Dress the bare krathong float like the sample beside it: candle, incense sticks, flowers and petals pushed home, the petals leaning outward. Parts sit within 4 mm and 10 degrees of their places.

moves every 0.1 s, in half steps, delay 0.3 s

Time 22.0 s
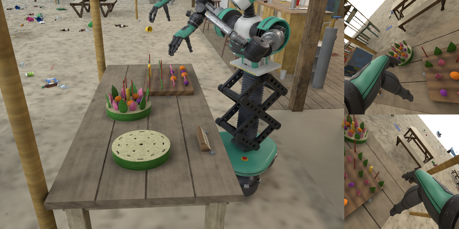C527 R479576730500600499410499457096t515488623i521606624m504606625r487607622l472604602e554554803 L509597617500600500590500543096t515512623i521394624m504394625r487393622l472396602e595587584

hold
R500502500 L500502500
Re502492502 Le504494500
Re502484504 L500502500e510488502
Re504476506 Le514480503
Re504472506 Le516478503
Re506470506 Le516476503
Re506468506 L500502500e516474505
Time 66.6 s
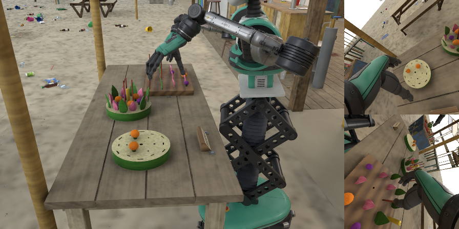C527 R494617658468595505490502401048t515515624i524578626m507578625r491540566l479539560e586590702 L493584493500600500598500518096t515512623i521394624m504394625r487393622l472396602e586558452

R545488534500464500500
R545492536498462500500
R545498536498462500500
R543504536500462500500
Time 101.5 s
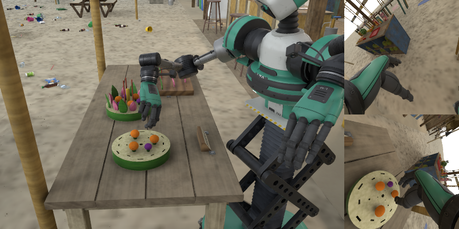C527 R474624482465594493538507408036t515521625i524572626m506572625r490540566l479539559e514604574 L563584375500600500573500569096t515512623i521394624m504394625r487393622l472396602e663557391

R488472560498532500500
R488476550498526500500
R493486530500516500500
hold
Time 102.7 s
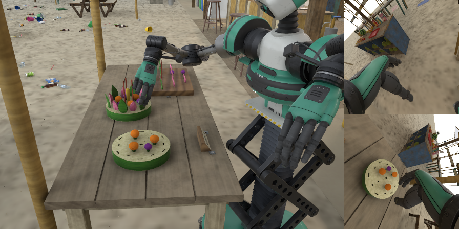C527 R469614504465594504502506400039t515520625i524574626m506574625r490540566l479539559e521597593 L560584377500600500574500567096t515512623i521394624m504394625r487393622l472396602e662557392

B497451447
B495447442
B495443438
B495441437
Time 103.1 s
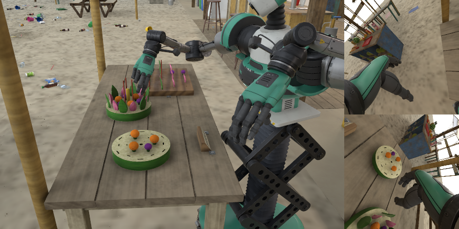C527 R465614536466594508490505401039t515520625i524574626m506574625r490540566l479539559e526597615 L540584399500600500581500558096t515512623i521394624m504394625r487393622l472396602e645557400

B495441436
B495443438
B496446441
B496450446
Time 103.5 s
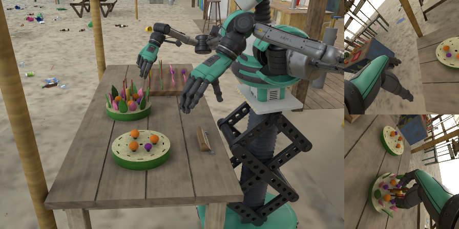C527 R467614585468594514473505404039t515520625i524574626m506574625r490540566l479539559e541597650 L515583436500600500591500542096t515512623i521394624m504394625r487393622l472396602e619557417

B496456452
B497463460
B499471468
B500479478
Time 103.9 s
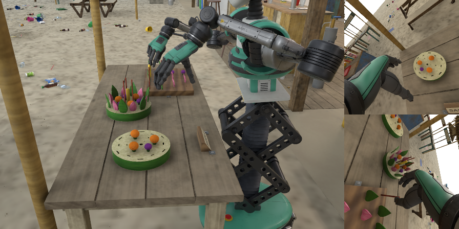C527 R476614629471594519457505410039t515520625i524574626m506574625r490540566l479539559e561597681 L499583474500600500597500526096t515512623i521394624m504394625r487393622l472396602e597557438

B500489488
hold
hold
hold
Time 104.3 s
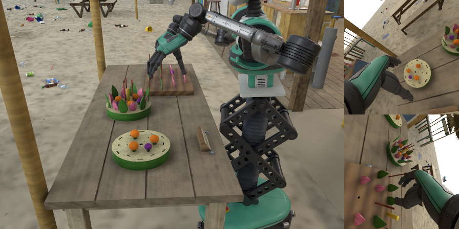C527 R484614650473594521449505414039t515520625i524574626m506574625r490540566l479539559e575597697 L493583494500600499598500518096t515512623i521394624m504394625r487393622l472396602e587557451

hold
hold
R507490526498512500500
R516480547498524502500
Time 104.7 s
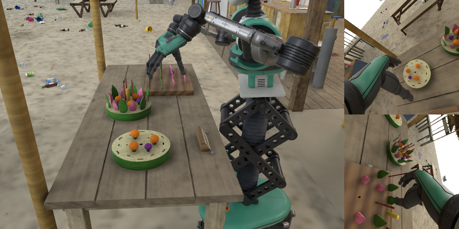C527 R484614649473594522449505414039t515520625i524574626m506574625r490540566l479539559e576597697 L493584493500600500598500518096t515512623i521394624m504394625r487393622l472396602e586557452

R522476561498532502500
R524478567498536502500
R523484573498538502500
R523490573498538502500
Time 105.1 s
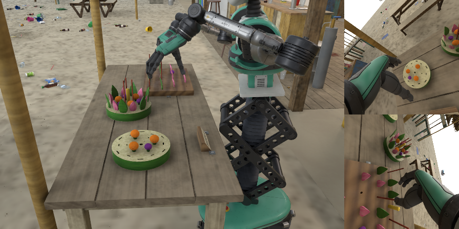C527 R486612656475594524439504421039t515520625i524574626m506574625r490540566l479539559e580594700 L493584494500600500598500518096t515512623i521394624m504394625r487393622l472396602e586557452

R522500567500534502500
R520510561500532500500e558390514
R520530557498532500500e552352504
R522550561498534502500e538362491
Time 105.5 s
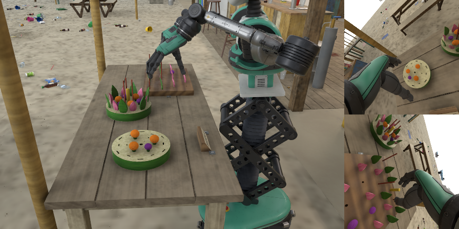C527 R492609672480594528420501440039t515520625i524574626m506574625r490540566l479539559e593584705 L493583494500600500598500518096t515512623i521394624m504394625r487393622l472396602e586557452

R518574553500528502500e514426491
R512588542500522502500e500490498
R507594526500514502500e496530506
R503584514500508502500
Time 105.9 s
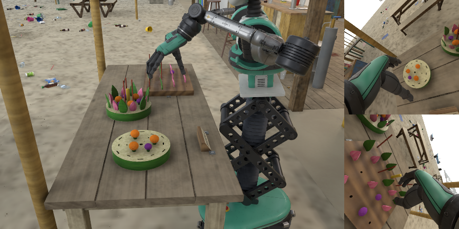C527 R496616685487594532408501461039t515520625i524574626m506574625r490540566l479539559e603558705 L493583493500600500598500518096t515512623i521394624m504394625r487393622l472396602e586557452

R502568506
R502554500
R500530500
R500512500
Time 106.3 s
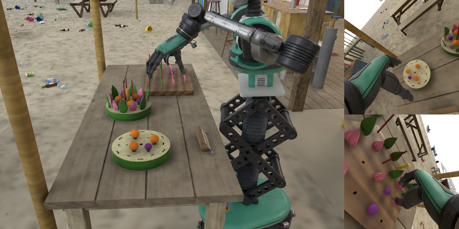C527 R498635690489594533405500469039t515520625i524574626m506574625r490540566l479539559e602560706 L493583494500600500598500518096t515512623i521394624m504394625r487393622l472396602e586557452

R500502500
hold
hold
hold
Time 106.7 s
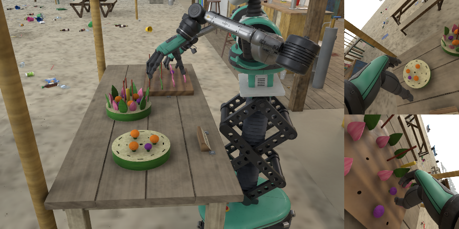C527 R498641690489594533405500469039t515520625i524574626m506574625r490540566l479539559e602566706 L493584493500600500598500518096t515512623i521394624m504394625r487393622l472396602e586557452

hold
R502506500
R504514500
R502522500
R500524500t500504500i500497500m500497500
R500522500i500498500m500498500
R500516500t500504499r500500498l500500499
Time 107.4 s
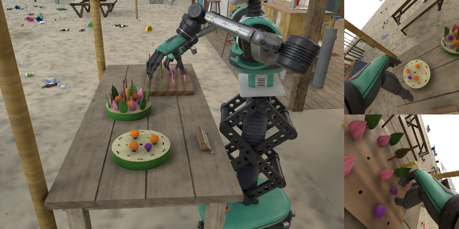C527 R498643690489594533405500469039t515520625i524574626m506574625r490540566l479539559e602567706 L493583493500600500598500518096t515512623i521394624m504394625r487393622l472396602e586557452

R500510500t500501500i500499500m500499500r499500500l500500501
Rt500502500i500498500m500498500r500500499l500500499
Rt499500500r500500501l500500501
Rt500502500i500498500m500498500r500501500l501500500
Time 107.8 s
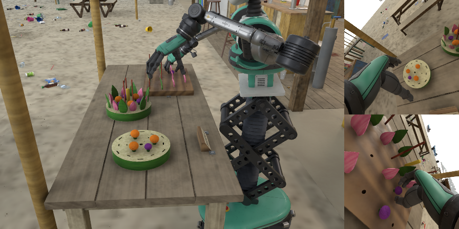C527 R499647690489594533405500469034t515523624i524572626m506572625r490540566l479539559e601570706 L493583494500600500598500518096t515512623i521394624m504394625r487393622l472396602e586557452

Ri500497500m500498500r500500501l500500501
Rt500504500i500494500m500495500
Rt500504500m500495500
Rt500504500i500494500m500495500
Rt500499500i500499500m500495500
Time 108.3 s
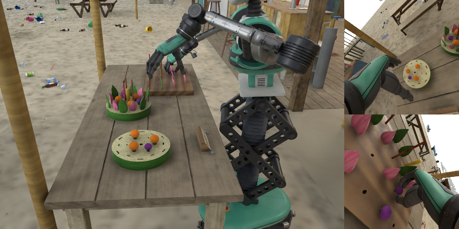C527 R499648690489594533405500469029t515525624i524569626m506569625r490541566l479539559e601571706 L493583493500600500598500518096t515512623i521394624m504394625r487393622l472396602e586557452

Rt500499500m500495500
Rt500503499i499496499m500499499
R500500500t500505499r500500498l501500498
hold
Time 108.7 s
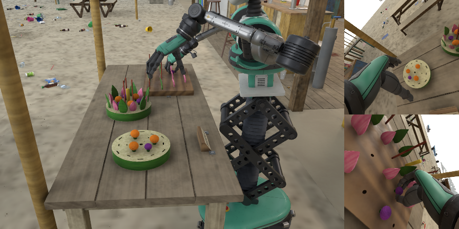C527 R499648690489594533405500469022t515527625i524565626m506564626r490540566l478539560e601571706 L493583493500600500598500518096t515512623i521394624m504394625r487393622l472396602e586557452

Rr500500497l500500498
hold
Ri500497499l500501499
R500498500
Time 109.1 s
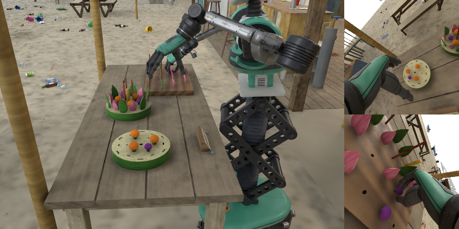C527 R498648690489594533405500469022t515527624i524564626m506564625r490540564l479539558e601571706 L493583493500600500598500518096t515512623i521394624m504394625r487393622l472396602e586557452

R500486500
R500474500
R500464500
R500456500
R500442498
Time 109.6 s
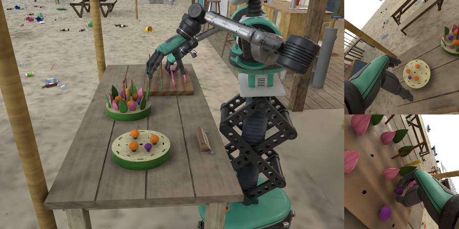C527 R498647690489594533405500469022t515527624i524564626m506564625r490540563l479540557e601570706 L493583494500600500598500518096t515512623i521394624m504394625r487393622l472396602e586557452

R500426496
R494412492500502498500
R491402486
R483400477500504500500
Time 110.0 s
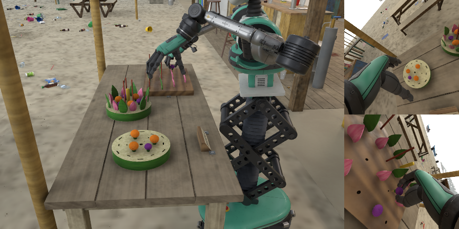C527 R498637690489594533405500469021t515527624i524564626m506564625r490540563l479540557e602563706 L493583494500600500598500518096t515512623i521394624m504394625r487393622l472396602e586557452

R477406473500506500500
R477428473500506500500
R479448477500506500500
R477458473500506500500e431600483
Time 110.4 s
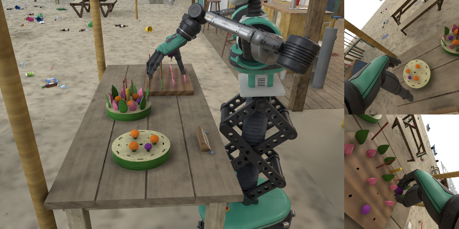C527 R496617686490594533404500471021t515527624i524564626m506564625r490540563l479540557e603558706 L493583493500600500598500518096t515512623i521394624m504394625r487393622l472396602e586557452

R473458465502508500500e421570479
R462460451502510500500e401556470
R452458440500512502500
R454474440500510500500
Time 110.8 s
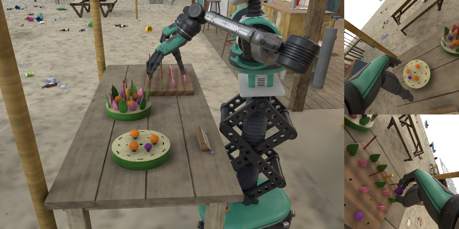C527 R491605681491594533403500475021t514527624i524564626m506564625r490540563l479540557e592584704 L493583494500600500598500518096t515512623i521394624m504394625r487393622l472396602e586557452

R464484453502508500500t502504500r500501499
R481494475
R496498494500502502500
hold
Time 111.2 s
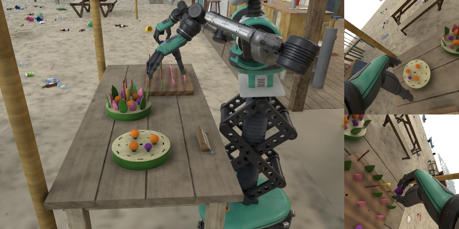C527 R483597669494594534402500482021t514527624i524564626m506564625r490540563l479540557e571593697 L493584493500600500598500518096t515512623i521394624m504394625r487393622l472396602e586557452

hold
B500501501
B500506506
B500515515
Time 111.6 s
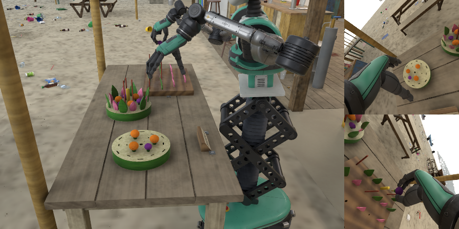C527 R480596666494594534401500484021t516527625i524564626m506564625r490541562l479540557e566593695 L493583493500600500598500518096t515512623i521394624m504394625r487393622l472396602e586557452

B500524525
B500533534
B500540542
B499546549
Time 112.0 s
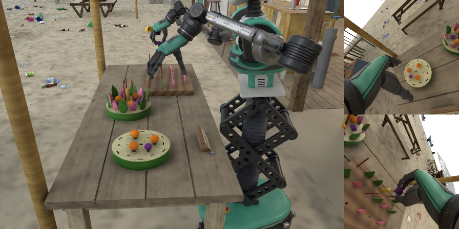C527 R478597662493594534402499482021t516527625i524564626m506564625r490541562l479540557e564593692 L494583490500600499598500519096t515512623i521394624m504394625r487393622l472396602e588557449

Rt500504498 B499551554
B498555558
B498558561
B498559563
